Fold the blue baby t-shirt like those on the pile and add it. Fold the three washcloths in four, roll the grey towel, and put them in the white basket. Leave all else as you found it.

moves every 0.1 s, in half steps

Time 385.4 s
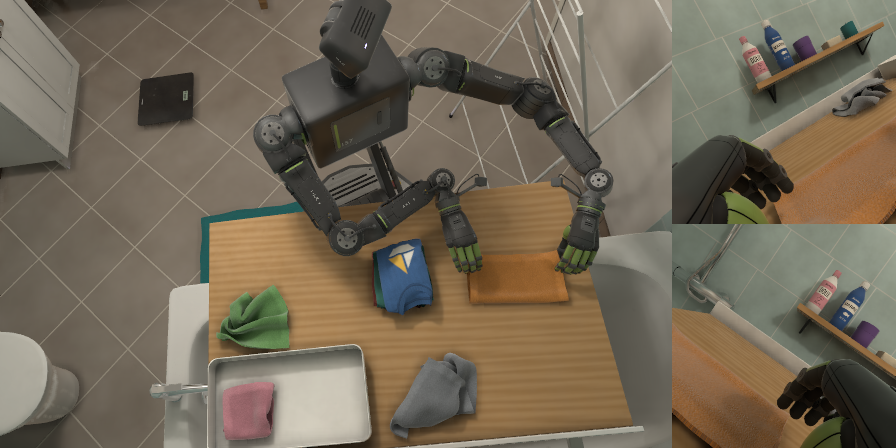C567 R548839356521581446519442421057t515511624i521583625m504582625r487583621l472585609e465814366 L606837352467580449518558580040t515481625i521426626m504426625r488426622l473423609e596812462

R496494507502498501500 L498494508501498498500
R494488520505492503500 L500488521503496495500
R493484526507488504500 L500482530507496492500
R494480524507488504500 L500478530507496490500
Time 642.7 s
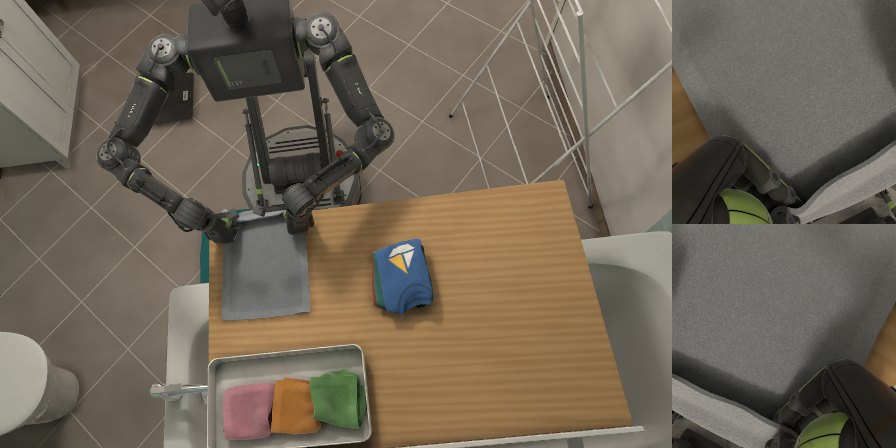C567 R384842393517568572506572431000t515539625i521552626m503549626r487547622l472549609e313794424 L425841397472568568494428569000t514458624i522448626m502450624r487453622l472451610e487808436

R501498494 L501498494
R501498494 L501498494
R501496494 L501498494
R501496494 L501498494
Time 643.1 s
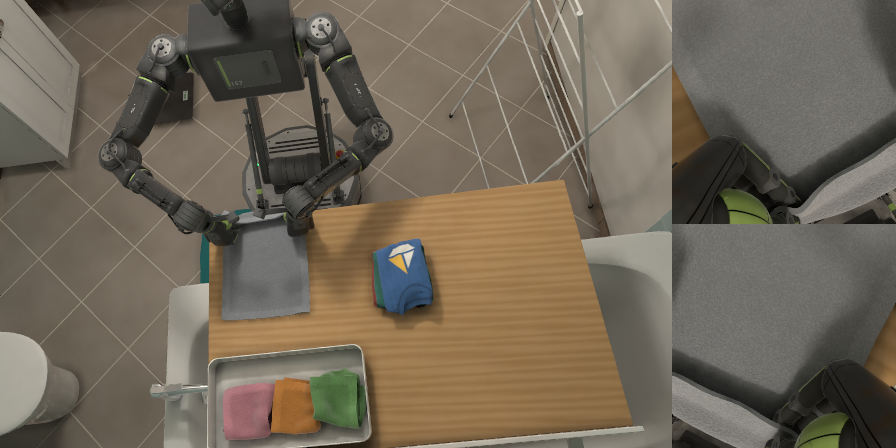C567 R384841392517568572506572431000t515539625i521552626m503549626r487547622l472549609e314794423 L425841395471568568494428569000t514458624i522448626m502450624r487453622l472451610e487808436

hold
hold
R499498502
hold
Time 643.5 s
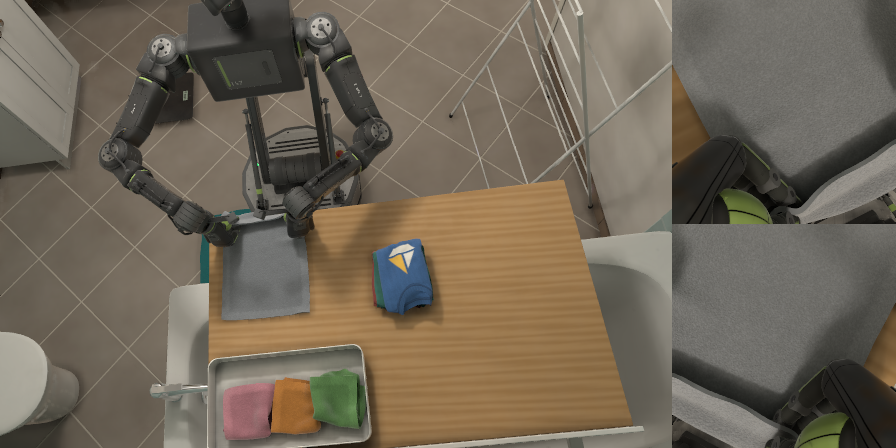C567 R384841391517568571506572431000t515539625i521552626m503549626r487547622l472549609e315793423 L425841395471568568494428570000t514458624i522448626m502450624r487453622l472451610e486807436

hold
hold
L499500502
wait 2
R500496500t505540478m502488493 L501492503t506463479
R500494500t503530485i499485493m502494495r500505500l499505500 L500486500t505473486i497516492m502504497r500495500l500496500
R501490498t501507496i500504500m501508500r500513501l498514501 L501486498t502495497i498499499m501494500r499487500l499490501
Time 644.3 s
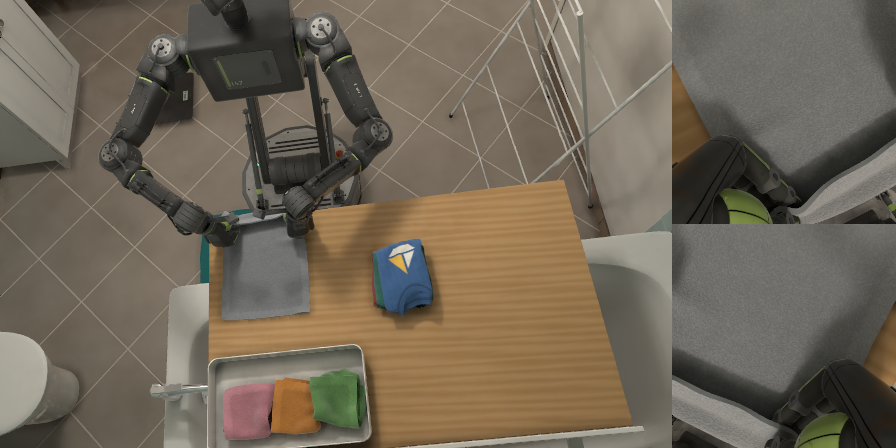C567 R384841391517568572506572431000t516539625i523552626m504549626r487548622l472549609e315793423 L425840394471568568494428569000t514458624i523448626m502450624r487453622l472450610e486807435

R501490498t499491499i499510499m500515499r500516500l500515500 L501488498t501511500i499487500m502487500r500485501l499484501
R501490498t497487500i497514499m499515499r500510500l501514500 L499488497t501515501i497487499m501486501r501491499l500489500
R502490496t498484501i497511498m499513499r500508499l502506499 L500490496t501517501i498488498m502488501r501492500
R501492494t499493501i498505500m500505500l501504499 L501492494t500507501i499495500m500495501l501495499
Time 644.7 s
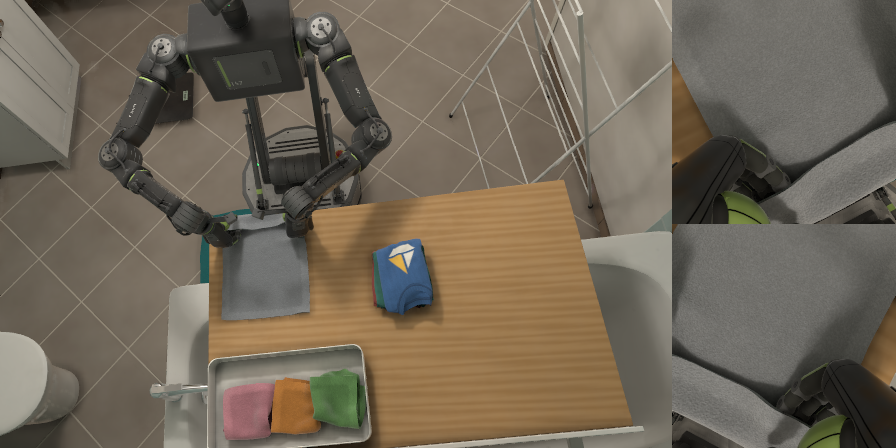C567 R385839390517568572506572431021t515529624i522566625m504565625r487563622l472566610e316792423 L425838393471568568494428569021t515471624i521435625m504435625r488438621l472436610e485806435

R501496494t500499500i499500500m500500501r500503500 L502496492t500501500i500499500m500499500l501496499
R502498492 L502498492m500501500
R501498489m500499500 L501498489m500501500
R500498487 L502498488m500501500
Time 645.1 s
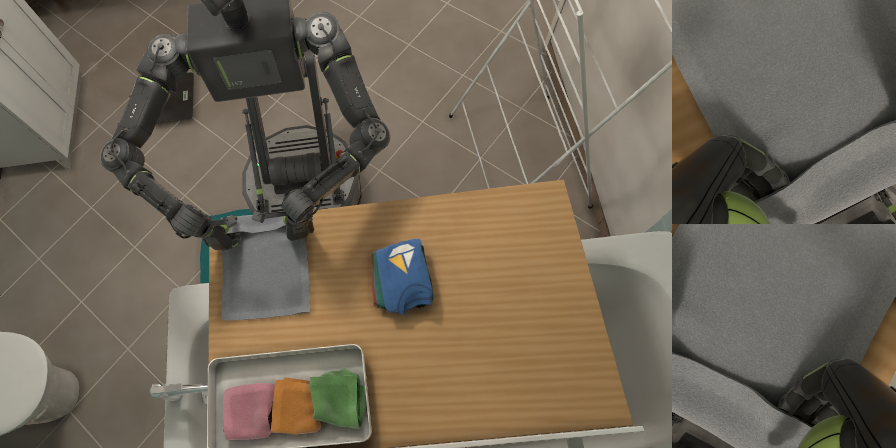C567 R385839387517568572506572431023t515528624i521566625m504566626r487566622l473568609e317792422 L425838391471568568494428569023t515472624i521434625m504434625r488435622l473432609e484805434

R500498487 L502498488
R502498488497500501500 L500498487498500499500
R501496485496500500500 L501496485496500500500
R501496485494500499500 L501496485493500501500
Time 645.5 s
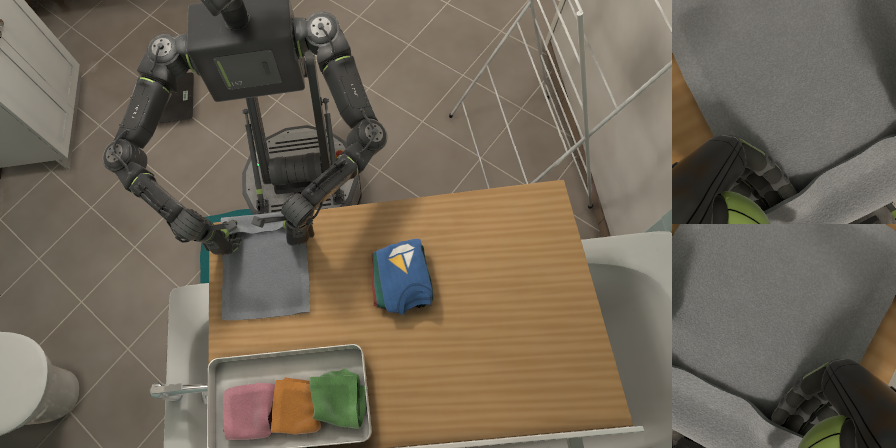C567 R385839384517569571506571430023t515528624i521566625m504566625r487566622l473568609e320792421 L425837387472569567494429570023t515472624i521434625m504435625r488435622l473432609e482803433

R501494485491500500500 L501494485491500500500
R503492486488500501500 L502492488489500499500
R501490489489500499500 L501492489489500499500
R502492496494500499500 L501494494
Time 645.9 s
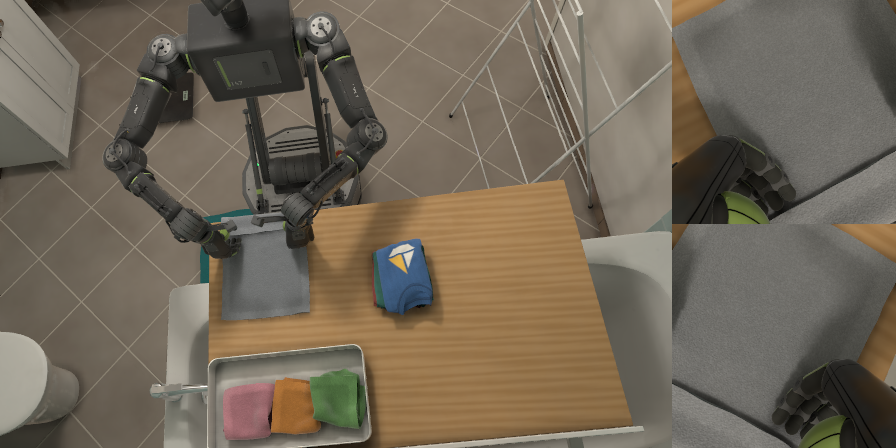C567 R385838380517573566507566425023t515528624i521566625m504566625r487566622l473568609e320791421 L426837384472573562494434575023t515472624i521434625m504435625r488435622l473432609e482802432

R500496500 L500496500496500500500
hold
L501498503500500500500
hold
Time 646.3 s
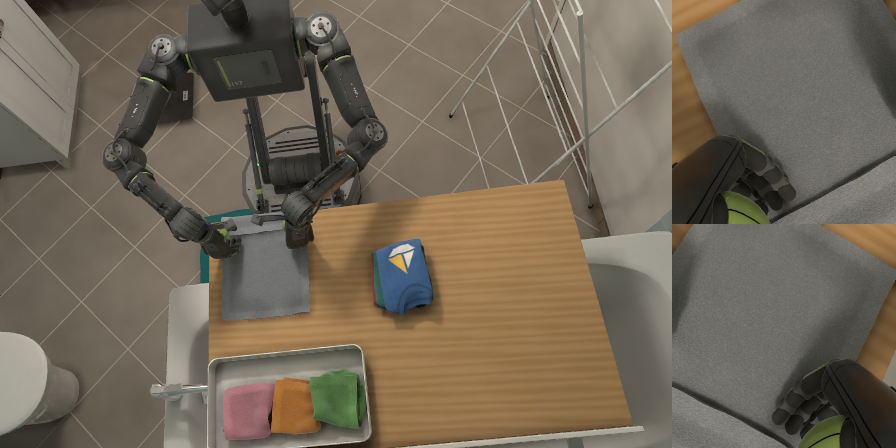C567 R385838380517574565507565424023t515528624i521566625m504566625r487566622l473568609e320791421 L426836383472575560494436576023t515472624i521434625m504435625r488435622l473432609e483802432

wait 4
R501500503
hold
hold
hold
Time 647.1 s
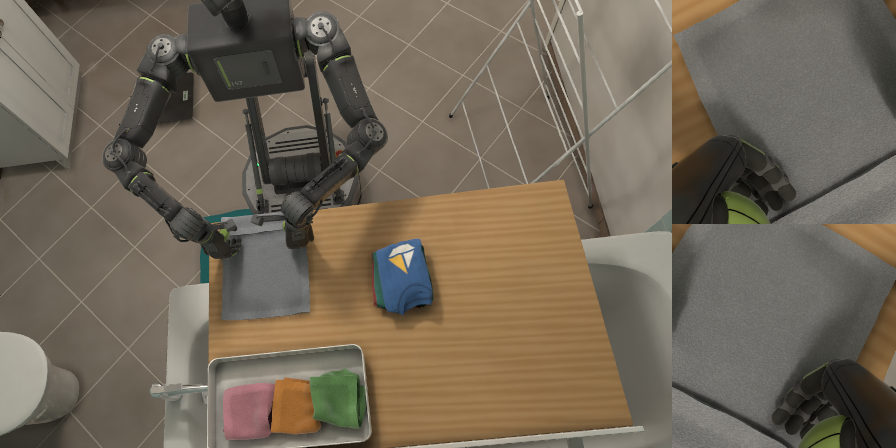C567 R385838380517574565507565424023t515528624i521566625m504566625r487566622l473568609e319791421 L426836383472574561494436576023t515472624i521434625m504435625r488435622l473432609e483802432

R501488507485502499500t500488500i500512500m500512500r500511500l500512500 L500488504487500500500t500512500i500489500m500488500r500489500l500489500
R501478510471502498500 L499478506471502498500
R501474514467502498500i500509500r500510500l500509500 L499476511467502498500r500490500l500491500
R503478515467502498500l500503500 L498480512467502498500
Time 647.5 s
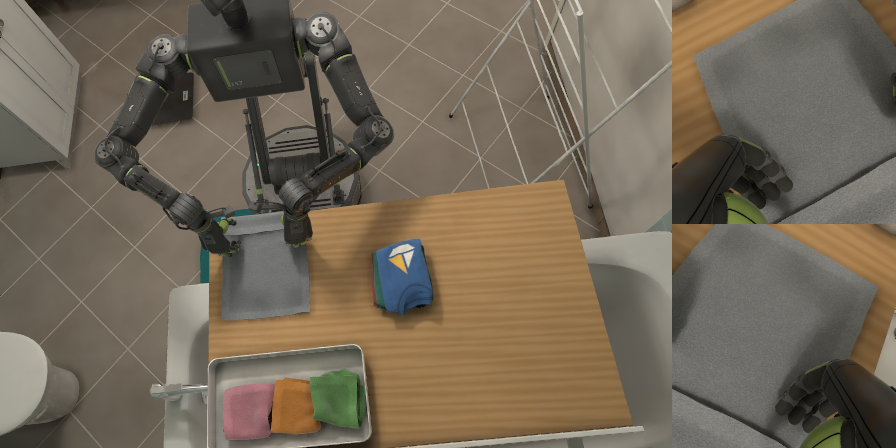C567 R386835381519584551506551414045t515517624i521577625m504577625r487576622l472579609e313790423 L425834384474584548494449586044t515483624i521424625m504423625r488424622l472422609e488803435

R502484517470502497500e464490517 L499486515470502497500t500501500
R499490518471502498500 L498488517471500498500l500499500e532502517
R498492520471500498500 L498490520470500500500
R499492522470500497500 L499492522470500500500
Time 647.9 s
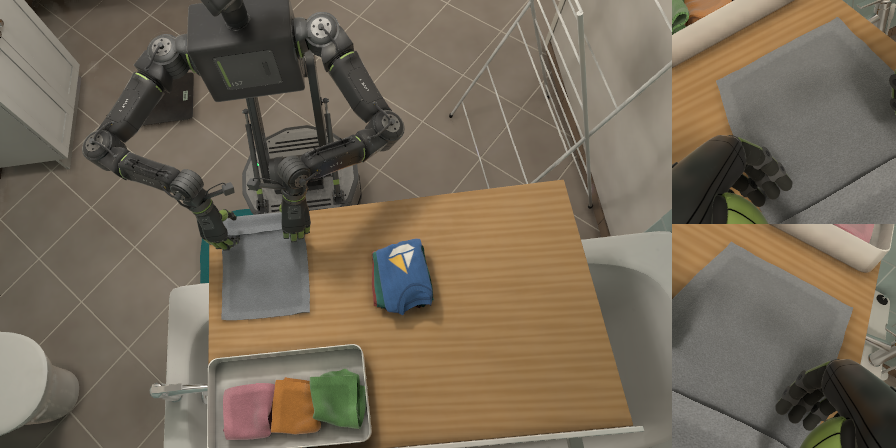C567 R386833383521592533506532406046t515516624i521577625m504578625r487578622l472580609e305788427 L425832386475592530493468595046t515484624i521423625m504423625r488422622l472420609e495804439

R498496524471500498500 L498496524471500498500
R498496524471500498500 L498496524471500498500
R498498524471500498500 L498496524471500498500
R498502524471500498500 L498502524471500498500
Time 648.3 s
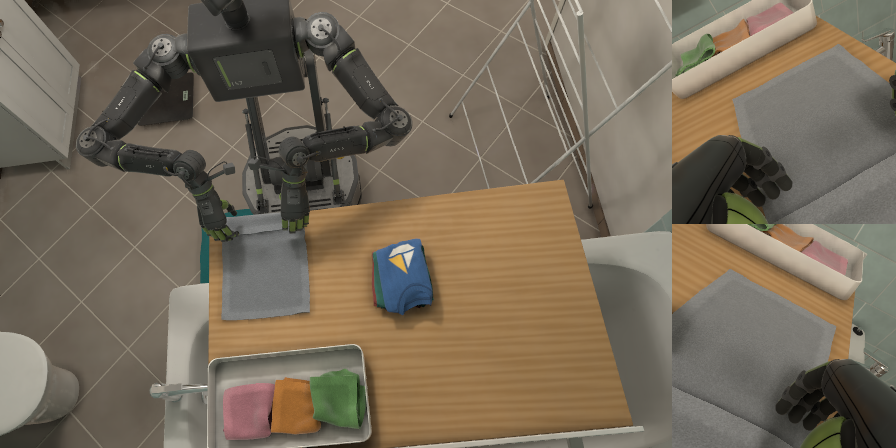C567 R386833387522597511506510401046t515516624i521577625m504578625r487578622l472580609e299790431 L425831390477597508493490599046t515484624i521423625m504423625r488422622l472420609e500807444

R498506524470500497500 L498508524471500498500
R498512524469500499500 L498514524469500499500
R498516524469500499500 L498518524467500498500
R499516522470500497500 L498522524469500499500
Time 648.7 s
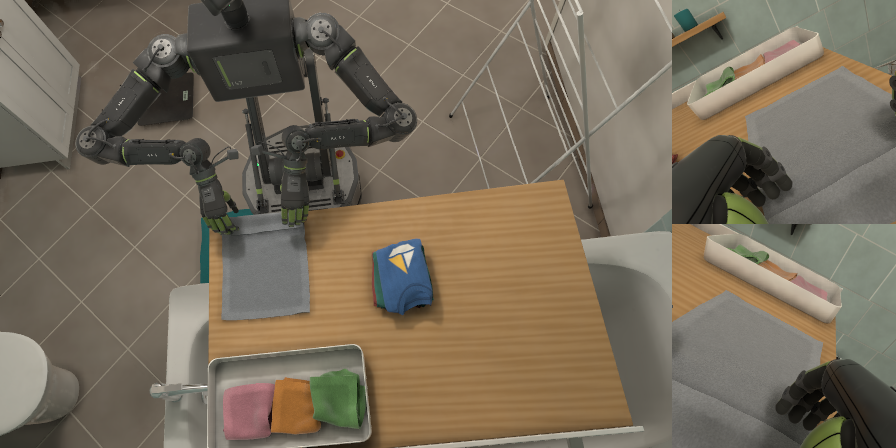C567 R385835392524596485506484402046t515516624i521577625m504578625r487578622l472580609e296795435 L424834394479596482494517598046t515484624i521423625m504423625r488422622l472420609e504812449

R500518516479500498500 L499520518479500500500
R500518509488500501500 L499518511489500499500
R499518506493500501500 L500518504494500499500e504508509
R500516504494500499500 L500518504496500500500e504506509
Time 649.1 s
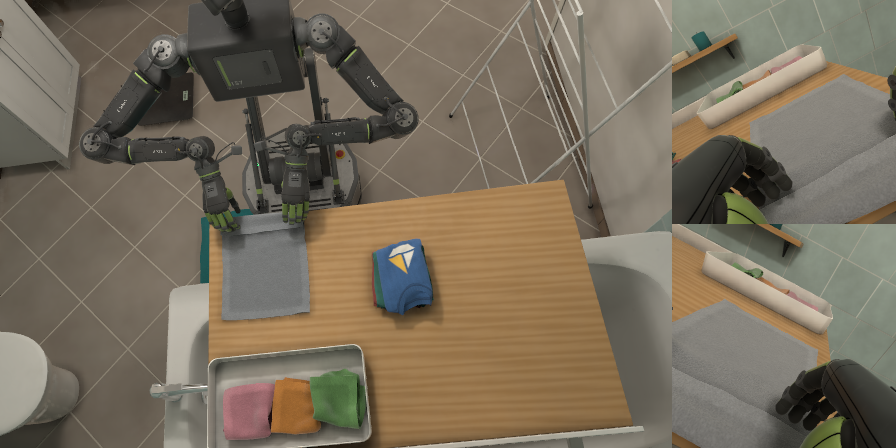C567 R385839394525594474506472404046t515516624i521577625m504578625r487578622l472580609e295800438 L424839396479594471494528596046t515484624i521423625m504423625r488422622l472420609e505816453

R501510503 L501510503496500500500
hold
hold
hold
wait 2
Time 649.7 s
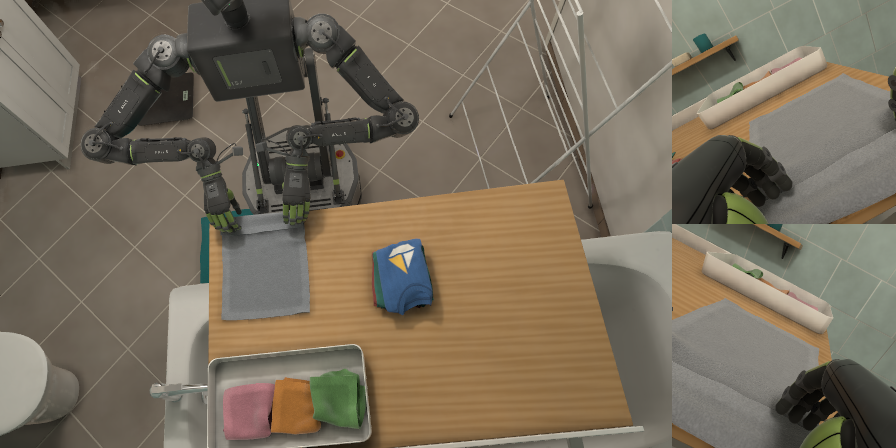C567 R385841394525593473506471405046t515516624i521577625m504578625r487578622l472580609e295802438 L424841396479593470494530595046t515484624i521423625m504423625r488422622l472420609e506817454

R500496500 L500496500
hold
hold
hold
R499502502 L501502503
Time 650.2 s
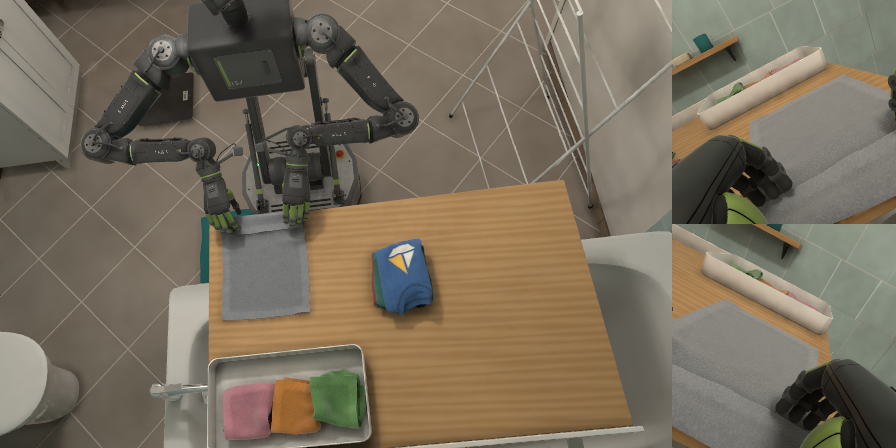C567 R385841394525593473506471405046t515516624i521577625m504578625r487578622l472580609e295801438 L424840396479593470494530595046t515484624i521423625m504423625r488422622l472420609e506817454

R498506504 L501506503
R500506504 L501508503
R501506503 L501506503
Re501496498 L501502503
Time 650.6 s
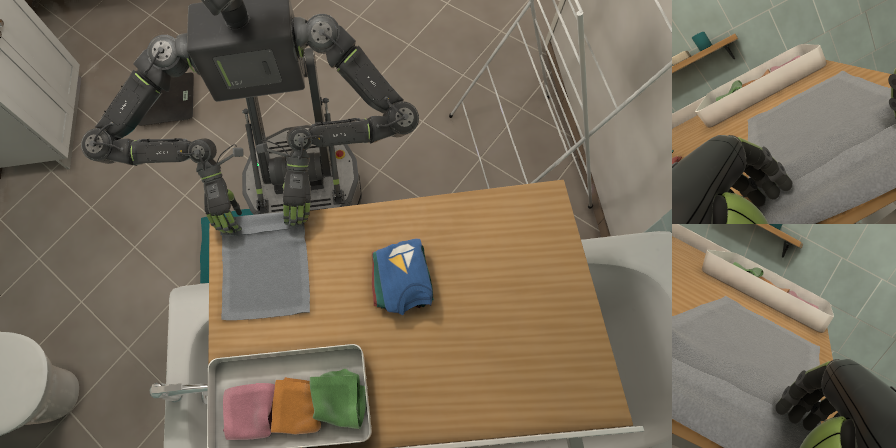C567 R385843394525593473506471405046t515516624i521577625m504578625r487578622l472580609e295802438 L424842396479593470494530595046t515484624i521423625m504423625r488422622l472420609e506818455

hold
hold
hold
R501500503 L499500502
R501502503
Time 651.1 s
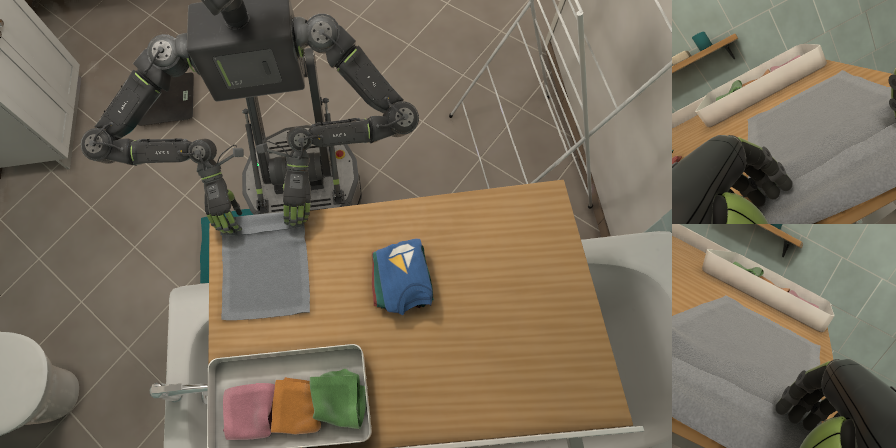C567 R385843394525593473506471405046t515516624i521577625m504578625r487578622l472580609e295802438 L424843396479593470494530595046t515484624i521423625m504423625r488422622l472420609e506818455

R501502503 L499500502
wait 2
R499498502
Rt500506500i500496500m500495500r500495500l500494500 Lt500495500i500504500m500505500r500506500l500505500
L501498503
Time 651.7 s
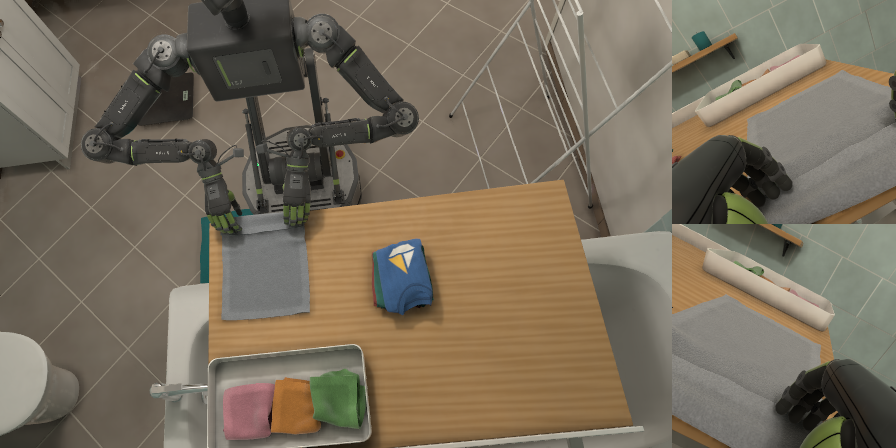C567 R385843394525593473506471405044t515517624i521576625m504577625r487577622l472579609e295802438 L424843396479593470494530595044t515483624i521424625m504424625r488424622l472421609e506818455

Ri500496500m500495500r500495500l500495500 Lt500495500i500504500m500505500r500506500l500505500
Rt500504500i500496500m500495500r500495500l500495500 Lt500496500i500504500m500505500r500506500l500505500
Rt500503500i500496500m500495500r500495500l500495500 Lt500496500i500504500m500505500r500506500l500505500
R501498503t500503500i500496500m500495500r500495500l500495500 Lt500496500i500504500m500505500r500506500l500505500
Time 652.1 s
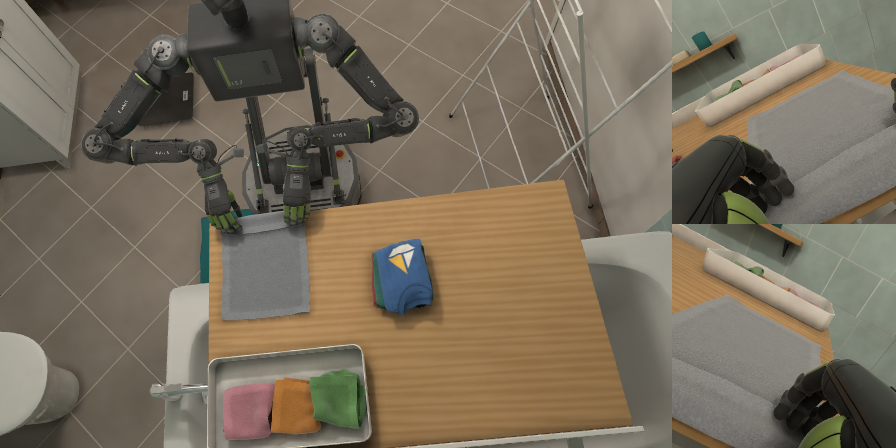C567 R385843394525593473506471405032t515523624i521571625m504570625r487570622l472571609e295802438 L424843397479593470494530595032t515477624i521430625m504430625r488432622l472428609e506818455

Rt500503500i500496500m500495500r500495500l500495500 Lt500496500i500504500m500505500r500506499l500505500
Rt500504500i500496500m500495500r500495500l500495500 Lt500496500i500504500m500505500r500506499l500505500
Rt500504500i500496500m500494500r500494500l500495500 Lt500496500i500504500m500505500r500506500l500505500
Rt500504500i500496500m500494500r500494500l500495500 Lt500495500i500504500m500505500r500505500l500505500
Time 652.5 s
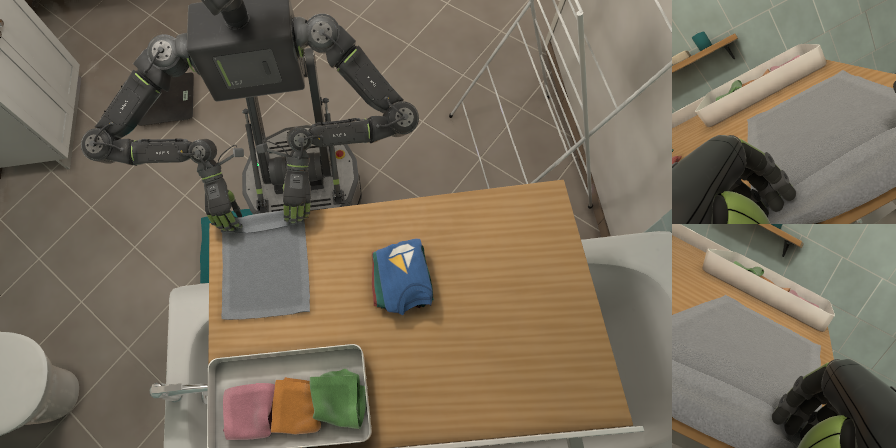C567 R385843394525593473506471405023t515527624i521566625m504564626r487564622l472565609e295802438 L424843397479593470494530595023t515473625i521434625m504436625r488438622l472434609e506818455

Rt500504500i500496500m500494499r500494500l500495500 Lt500495500i500504500m500505500r500505500l500505500
Rt500504500i500496500m500494499r500494500l500495500 Lt499495500i500504501m500506500r500506499l501505500
Rt500505500i500495500m500494499r500494499l500495500 Lt499494500i500504501m500506500r500506500l501506500
Rt500505500i500495500m500495500r500493499l501495500 Lt499494499i500505500m500506499r500506500l500505500
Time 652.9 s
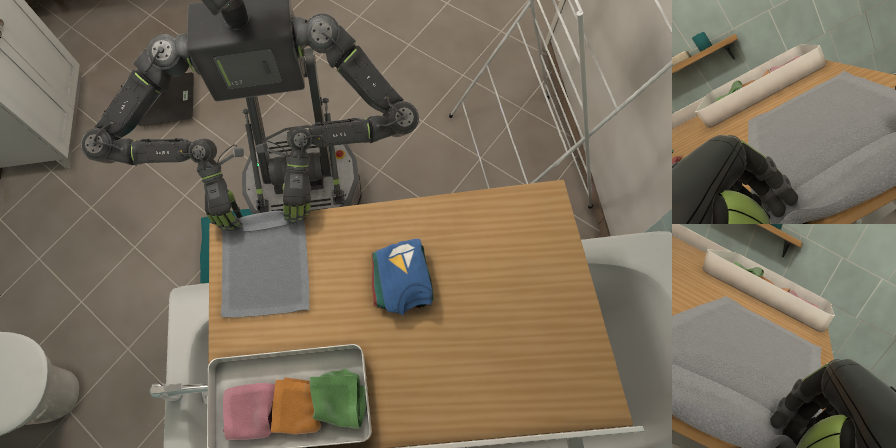C567 R385843394525593473506471405014t515531625i521562625m504558625r487558622l472559609e295802438 L424842397479593470494530595014t516469625i521439626m504441626r487443622l473441609e506818455

Rt500505500i500495500m500495500r500494499l501495500 Lt499493499i500507499m500507499r500506499l500505500
Rt499506500i500495500m500494500r500494500l500495500 Lt499493499i500507499m500507499r500507499l500505500
Rt499506500i500494500m500494500r500494500l500495500 Li500506500m500506499r500507499l500505500
Rt499507500i500494500m500493499r501493499l500495500 Lt499499500i500505500m500507499r501507499l500505500
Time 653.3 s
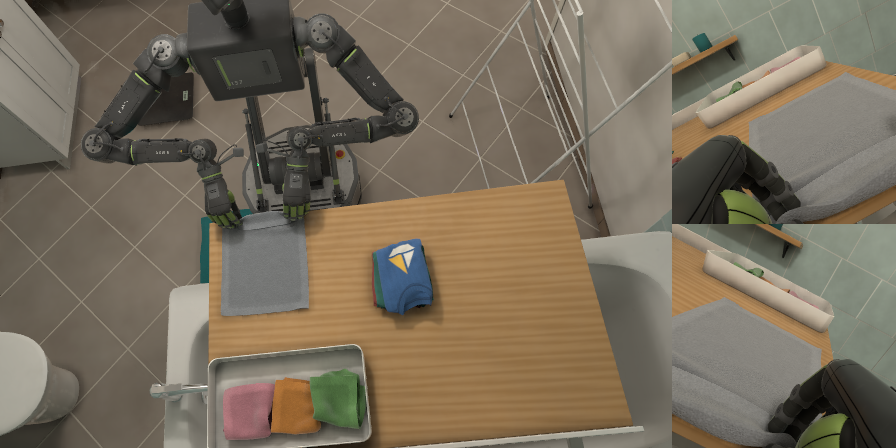C567 R385843394525593473506470405006t516535625i521556626m504555627r487554622l472553609e295802438 L424842396479593469494530595005t516465625i521445626m504445627r487447623l472447609e506818455

Rt500508499i500494499m501496498 Li500506499m500502498r501503499
Rt500504498i500493498m501497498 Lt499495499m500503498r501503498
Rt500513496m501494497 Lt501480493i499509496m501507496r501505498
Rt502528490i499487495m501490496r501496498 Lt503466486i499516493m501511495r501506497
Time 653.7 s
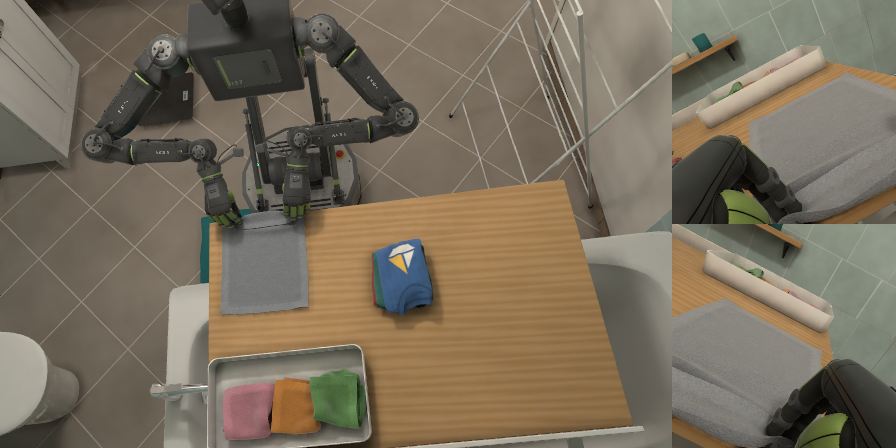C567 R385843394525593473506470405003t516535626i521552626m504553626r488550622l472549609e295802438 L424842396479593469494530595004t516466625i521449626m504446626r487449622l472451609e506818455

Rt504541481i498481491m501487494r501495497 Lt504458478i498521489m501514493r501506497
Rt504544476i497478489m501485492r501494497 Lr501506497
Rr500496498 Li502522489r501503499
L503504504i499523489
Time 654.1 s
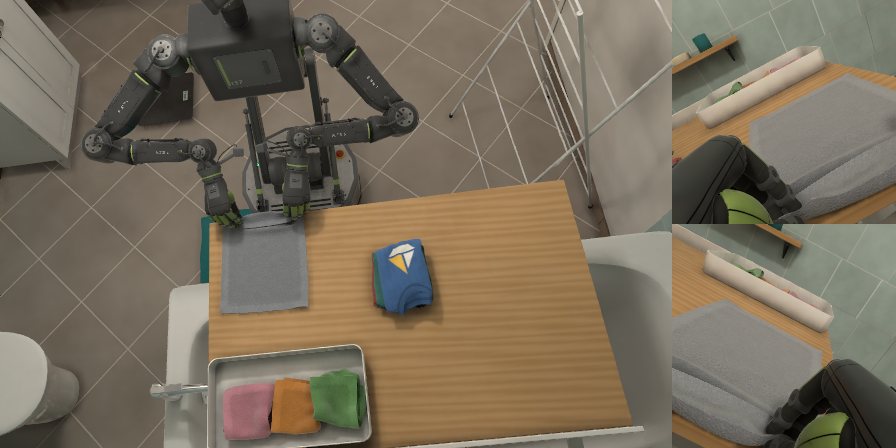C567 R385843394525593473506470405000t517538625i522553626m504553627r488546620l472549609e295802438 L424842396479593469494530595000t517463625i521448626m501449625r489455620l472451609e506818455

R500502504 L503502504t504461479
Ri497477489 L503502504i498523489m504512494
R498500504r501497499 L502502505t504460479
R498500504 L502500505
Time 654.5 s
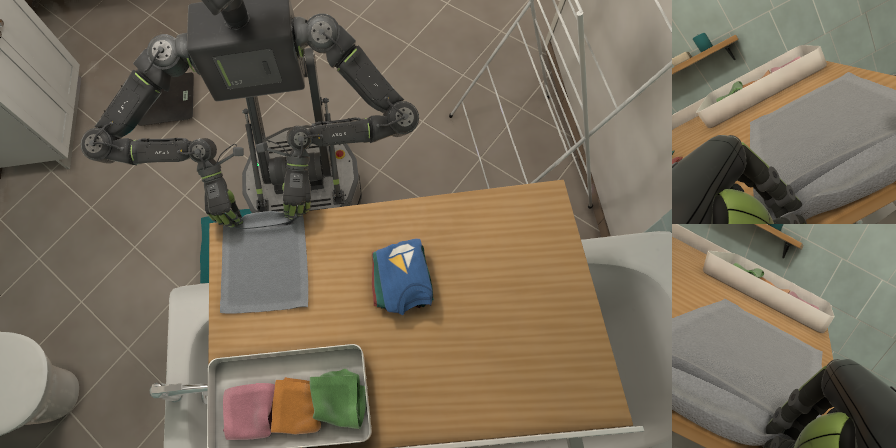C567 R385842394525593473506470405000t516538625i522553626m504553627r488545620l472549609e295802438 L424842397479593469494530595000t519463625i521447626m508448626r489455620l472451609e506818455

R498500504
R498500504 L498498504
R498498504
R500498504 L498498504
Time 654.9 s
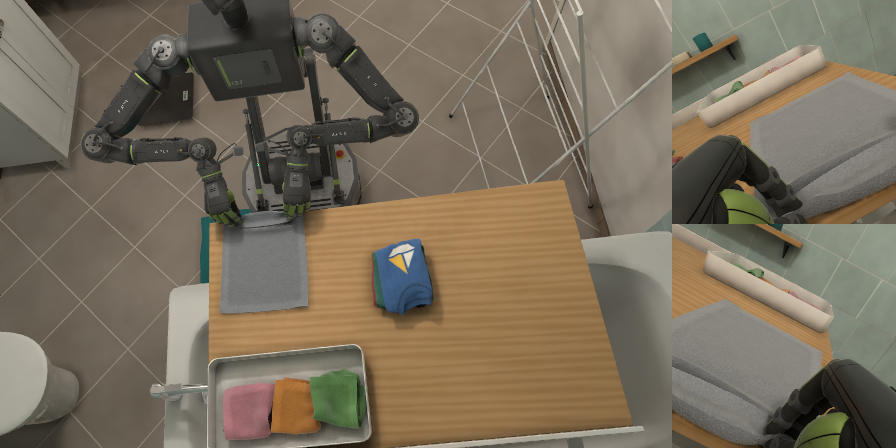C567 R385842395525593473506471405000t516538625i522553626m504553627r488544620l472549609e294802438 L424842397479593470494530595000t519463625i522447626m509448626r489455620l472451609e506818455

R500498504 L501496503
R500496504 L501496503
L501496503
R499496502
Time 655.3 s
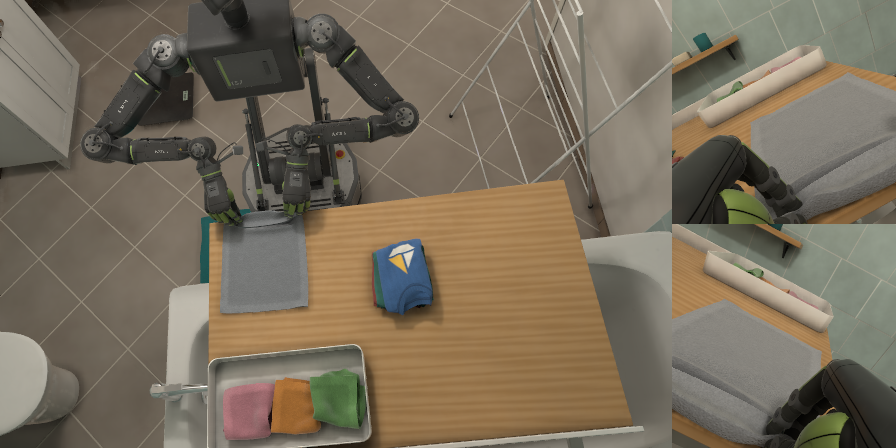C567 R385842395525593473506471405000t516538625i522553626m504553627r488544620l472549609e294802438 L424841398479593470494530595000t519463625i522447626m509448626r489455620l472451609e506818455

R499496502 L501496503
hold
hold
R501498503 L499498502
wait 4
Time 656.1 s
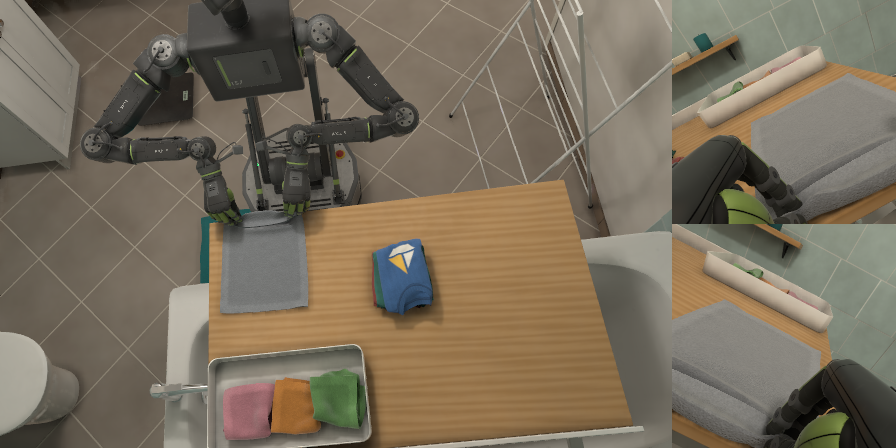C567 R385842395525593473506471405000t516538625i522553626m504553627r489544620l472549609e294801438 L424841398479593470494530595000t519463625i522447626m509448626r489455620l472451609e506818455

R499494502511500501500 L501492503511500501500
R497488501521500502500 L504488502522500501500
R497484501526500503500 L504486500527500501500
R497486501527500501500 L503486499527500501500
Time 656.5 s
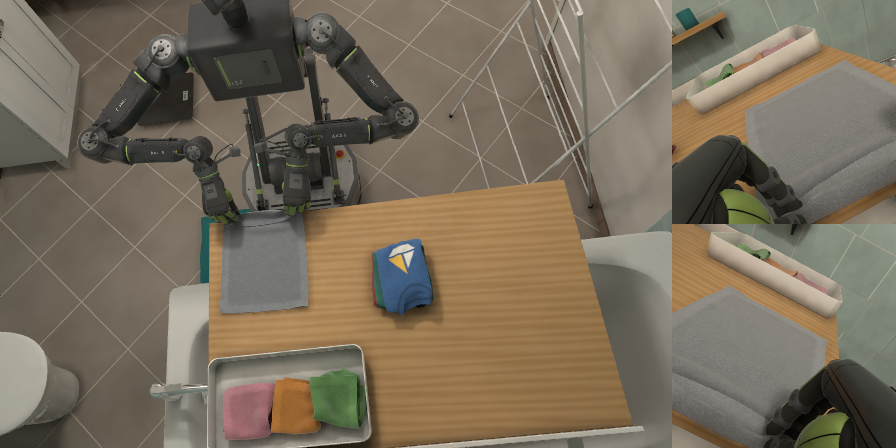C567 R384840396524596485506484402000t516538625i522553626m504553626r489544619l472549609e295798437 L425839398479596482494517598000t519463625i522447626m509448626r489455620l472451609e505815452

R498486499527500501500 L503486499527500501500
R499488497526500503500 L501486498526500503500
R500488496524500502500e509474487 L502488496524500502500t502460478e493478480
R500488496524500502500 L503490495525500500500
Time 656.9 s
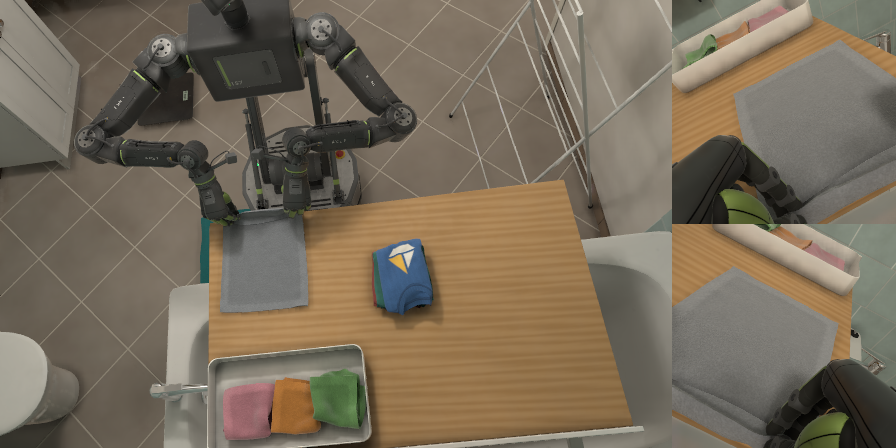C567 R384838395523597507506505400000t516538625i522553626m504552626r489544619l472549609e296793434 L425837398477597504493494600000t519463625i522448626m509448626r489455620l472451609e504810448

R500488496526500503500 L501490494527500501500
R499490493527500501500 L499490493526500503500
R500492491525500500500 L501490494524500502500
R500494491522500501500 L502492492522500501500
